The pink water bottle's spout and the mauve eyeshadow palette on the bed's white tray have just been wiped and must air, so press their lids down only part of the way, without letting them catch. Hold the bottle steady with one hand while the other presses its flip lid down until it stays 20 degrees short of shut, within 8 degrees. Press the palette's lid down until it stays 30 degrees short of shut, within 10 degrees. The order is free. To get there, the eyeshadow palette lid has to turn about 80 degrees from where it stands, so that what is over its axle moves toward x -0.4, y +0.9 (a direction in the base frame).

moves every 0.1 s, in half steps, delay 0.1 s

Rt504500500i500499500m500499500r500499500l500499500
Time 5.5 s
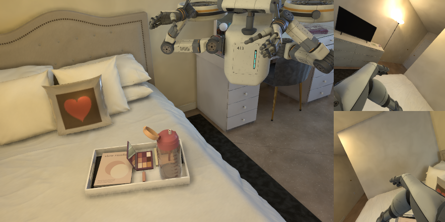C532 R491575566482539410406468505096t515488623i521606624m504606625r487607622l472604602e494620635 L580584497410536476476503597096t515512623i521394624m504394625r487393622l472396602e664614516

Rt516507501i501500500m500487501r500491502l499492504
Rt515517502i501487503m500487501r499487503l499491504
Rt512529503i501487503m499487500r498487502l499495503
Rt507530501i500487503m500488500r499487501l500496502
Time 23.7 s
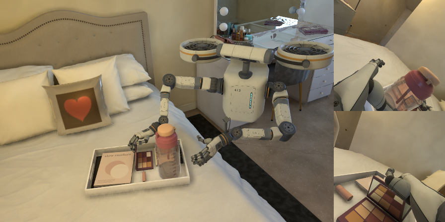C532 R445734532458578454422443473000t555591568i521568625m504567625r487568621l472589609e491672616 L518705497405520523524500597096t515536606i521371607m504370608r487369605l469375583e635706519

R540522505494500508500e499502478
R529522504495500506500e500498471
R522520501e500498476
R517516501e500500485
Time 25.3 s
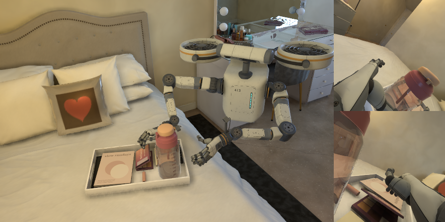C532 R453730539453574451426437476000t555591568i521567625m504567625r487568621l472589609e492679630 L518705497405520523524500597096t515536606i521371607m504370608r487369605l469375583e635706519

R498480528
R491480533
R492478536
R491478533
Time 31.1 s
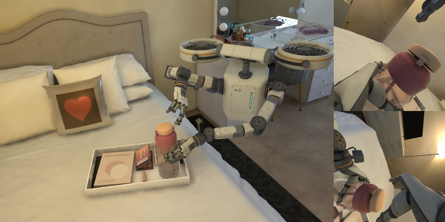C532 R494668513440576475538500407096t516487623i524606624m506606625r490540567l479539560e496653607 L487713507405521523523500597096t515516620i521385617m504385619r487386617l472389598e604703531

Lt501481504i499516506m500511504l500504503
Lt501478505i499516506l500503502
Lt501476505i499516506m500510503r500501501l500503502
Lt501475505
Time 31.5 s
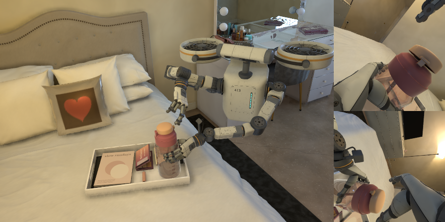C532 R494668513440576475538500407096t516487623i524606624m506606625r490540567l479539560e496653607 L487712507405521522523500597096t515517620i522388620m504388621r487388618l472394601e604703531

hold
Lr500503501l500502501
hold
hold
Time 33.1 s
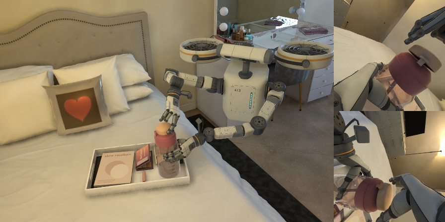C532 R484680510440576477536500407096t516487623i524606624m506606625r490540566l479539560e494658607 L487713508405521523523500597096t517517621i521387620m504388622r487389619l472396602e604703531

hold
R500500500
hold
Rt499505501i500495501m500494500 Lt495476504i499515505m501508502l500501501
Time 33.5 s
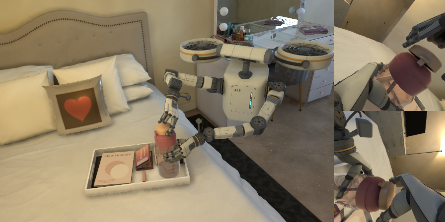C532 R483681509440576476536500407096t516487623i524606624m506606625r490540566l479539560e494658607 L487713508405521523523500597096t517517621i521387620m504388622r488389619l472396602e604703531

Rt499512501i500488501m500488500
Rt500513501i500486501m500488500
Rt500513500i500489500m500488500 Ll500503502
Rt500502500i500500501m500499500
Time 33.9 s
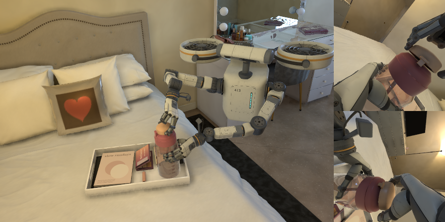C532 R483681509440576476536500407079t515500624i524594625m506594625r490540566l479539560e494658607 L487712508405521523523500597096t515517621i521387620m505388622r488388619l472396602e604703531

Rt500509501i500497501m500498500r500500498l500500499
Rt501521501i499489501m500493500r500500497l500500497
Rt501530499i499484501m500487499r500500497
Rt502526498i499483501r500500497l501500497
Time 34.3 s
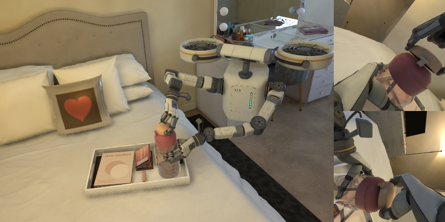C532 R483681509440576476537500407071t515507625i524594626m506591626r490540564l479540558e494658607 L487712507405521523523500597096t515517621i521387620m505388622r488388619l472396603e604703531

Rt502528496i499480500m500485498r500500497
Rr500500497l500500498
Rr500500497l500500498 Lt497477504i499515505m500508501r500504502l501504502
Rr500500497l500500498
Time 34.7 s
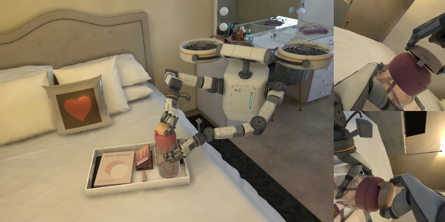C532 R483681509440576476537500407069t514507625i524594626m506590625r491540561l479540555e494658607 L487712508405521523523500597096t515517621i521387620m505388622r488388619l472396603e604703531

hold
Rt503528497i498481500r499501498l500501498 Li499514505m500507501r501506502
hold
hold
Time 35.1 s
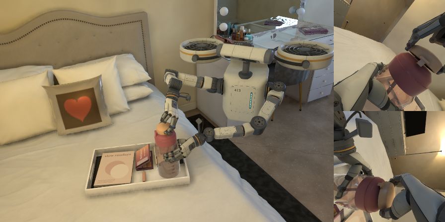C532 R483681509440576476537500407069t514507625i524593626m506589625r490540558l479540553e494658607 L487713508405521523523500597096t516517621i521387620m504388622r487389620l472397603e604703531

Rr500501499l500501499
hold
hold
Rr500502499
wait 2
R498496499503500493500 Lt495476504i500513505m500506501r500505502l500504502
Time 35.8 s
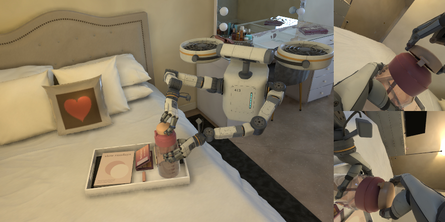C532 R483681509440576476537500407069t515507625i524593626m506589625r490543556l478541551e494658607 L487713508405521523523500597096t516517621i521387620m504389622r488389620l472397603e604703531

R495492497507500485500
R493488497507502479500
R493486497509502476500
R490486498511502472500 Lr501506502l501505502
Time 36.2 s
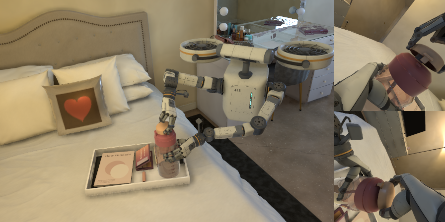C532 R482680509450584480536500407069t515507625i524593626m507589625r490543556l478541551e495657604 L487712508405521523523500597096t516517621i521386620m504389622r487390620l472397603e604703531

R488486497511502472500
R489488495510500474500
R489488495510500474500
R486488496510502474500
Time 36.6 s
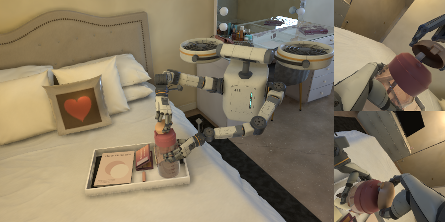C532 R481677508472595488537499407069t515507625i524593626m507589625r490543556l478541551e498654595 L487713507405521523523500597096t516518621i521387620m504389622r488390620l472398603e604703531

R486490496510502474500
R493494497507502485500
hold
hold
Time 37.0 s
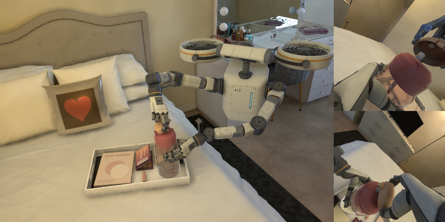C532 R480676508484599493537499407069t515507625i524593626m507589625r490543556l478541551e501654588 L487713508405521523523500597096t516518621i521387620m504389622r488390620l472398603e604703531

Lt493476504i499513504m501505500l501505503
hold
hold
R497498501
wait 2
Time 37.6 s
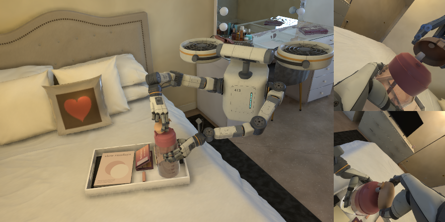C532 R480676508484598493536499407069t515507625i524593626m507589625r490543556l478541551e501653588 L486712508405521523524500597096t516517621i521387620m505388621r488390620l472398603e604703531

hold
R500500500500500504500
R502502501498500508500
R503504503497502512500t504528497i497481500m499487498
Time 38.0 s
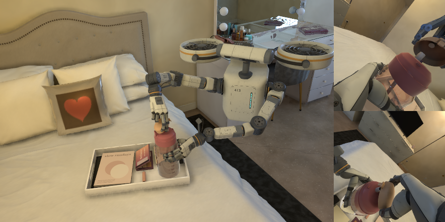C532 R480676508482598492537499407069t515507625i524593626m507589625r490543556l478541551e500654590 L486712508405521523524500597096t516517621i521387620m505388621r488390620l472398603e604703531

R505504504496502514500 Lt492476504i500512504r500507502
R505504503496500514500
R505504503496500514500
R505504503496502514500
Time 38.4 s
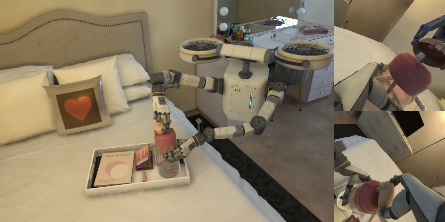C532 R480677509473596488537499407069t516507625i524593626m506589625r490543556l478541551e498654595 L487712508405521523524500597096t515517621i521387620m505388621r487390620l472398603e604703531

R505504503496502514500
hold
R500500500498502504500
R500500500
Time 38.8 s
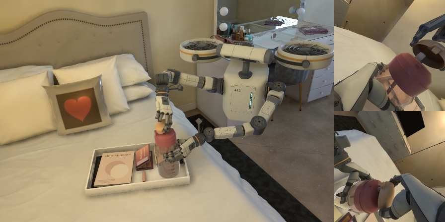C532 R481677509466593486537499407069t516507625i524593626m506589625r490543556l478541551e497654598 L487712508405521524524500597096t515517620i521387620m505389621r487390620l472398603e604703531

R500500500
Rt502521498i499485500m500491499 Lt495475504l500506503
Rt501507500i499495501m500497500
Rt500499500i500501500m500501500
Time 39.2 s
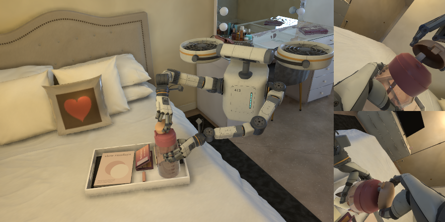C532 R481677509466593486537499407070t515507625i524594625m506589625r490543556l478541551e497654598 L487712508405521524524500597096t515517620i521387620m505388621r487390620l472398603e604703531

Rt500497500i500503500m500503500
Rt500495500i500504500m500505500
Rt501484499i499508500m500517500r500500503l500500503
Rt500485498m500515499r500499504l500499503
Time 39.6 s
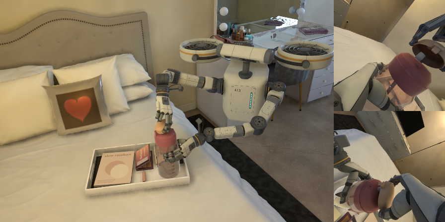C532 R481677509465593486536499407080t515502625i524599625m506594626r490543556l478541551e497654598 L487713507405521523523500597096t515517621i521387620m505388621r487389620l472398603e604703531

Ri500505499m500509499r500498507l501498506
hold
Rr499501503l500500503
Rt500499500i500501500m500499500r500500502l500500502
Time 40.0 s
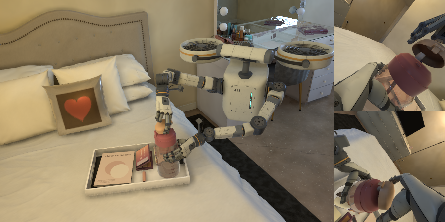C532 R481677509465593486536499407096t515489623i524605624m506607625r490541563l479539557e497654598 L487713508405521523523500597096t515517621i521387620m505388621r487389620l472398603e604703531

hold
hold
Rr500499501l500500501
hold
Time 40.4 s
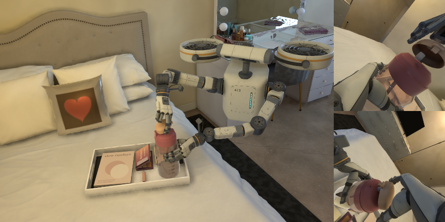C532 R481677509465593486536499407096t515488623i524605625m506606625r490540566l478539560e497654598 L487713508405521523523500597096t515517621i521387620m505388621r487389620l472398603e604703531

hold
Rr500500501
hold
hold
hold
Lt495475504i500511504m499506501r501507502l501506503
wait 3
R500498500
R505484503
R514466504
